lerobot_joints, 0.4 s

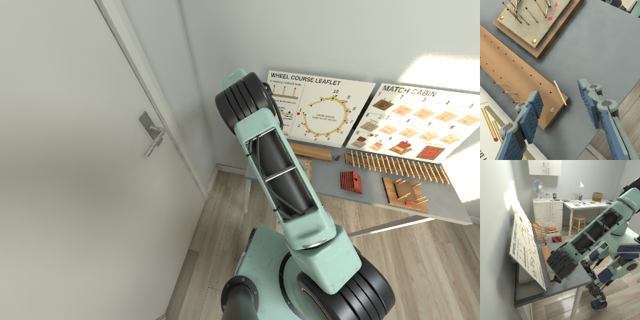R joints -60 61 -31 67 5 80 -29, 465 293 59, -6 -53 -85, -91 37 -17, 54. Torso joints 326. Camera -18 169 649, 48 26 -84, 47 -88 0
{"j1.pos": -60.4, "j2.pos": 61.4, "j3.pos": -30.7, "j4.pos": 66.7, "j5.pos": 4.7, "j6.pos": 80.0, "j7.pos": -28.5, "grip.pos": 39, "t1.pos": 326.2}

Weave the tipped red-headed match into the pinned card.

{"j1.pos": -62.1, "j2.pos": 51.1, "j3.pos": -35.8, "j4.pos": 83.8, "j5.pos": 16.3, "j6.pos": 64.0, "j7.pos": -3.7, "grip.pos": 39, "t1.pos": 326.3}
